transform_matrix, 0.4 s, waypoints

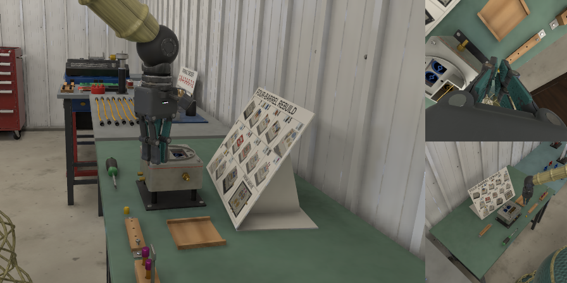R 698 -50 152, 0 -1 -100, -46 -89 1, 7. Base. Camera 1010 -856 413, -21 94 -26, 97 24 6
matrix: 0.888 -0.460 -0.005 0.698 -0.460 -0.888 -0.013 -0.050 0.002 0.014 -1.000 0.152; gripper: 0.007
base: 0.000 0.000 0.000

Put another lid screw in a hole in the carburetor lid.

matrix: 0.757 -0.654 -0.003 0.689 -0.654 -0.757 -0.006 -0.010 0.001 0.007 -1.000 0.154; gripper: 0.000
